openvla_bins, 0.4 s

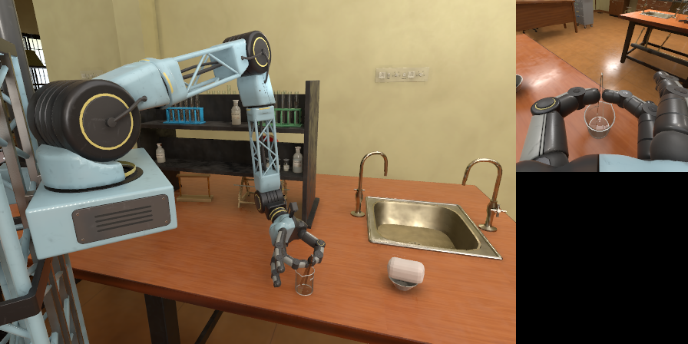R 139 252 818, 37 57 -73, -92 13 -36, 1, tips 0 -15 157, 30 95 176, 0 10 160, -30 95 176. Camera 583, -2 -96 -29

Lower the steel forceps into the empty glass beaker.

128 135 132 128 128 128 0 128 128 128 128 128 128 128 128 128 128 128 128
